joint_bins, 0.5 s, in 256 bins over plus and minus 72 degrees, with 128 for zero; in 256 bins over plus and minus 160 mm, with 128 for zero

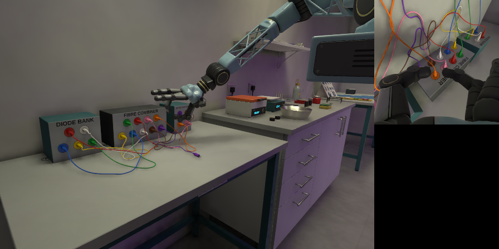R joints 57 73 52 111 -117 0 8, 764 -13 131, 51 55 -66, 13 71 69, 23, tips 0 -24 158, 30 125 157, 0 22 160, -30 124 157. Torso joints 708. Camera 68 702 330, 62 -74 -24, -76 -65 2

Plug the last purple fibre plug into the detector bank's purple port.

142 151 151 140 104 170 143 38 128 128 128 128 128 128 128 128 128 128 128 128 129
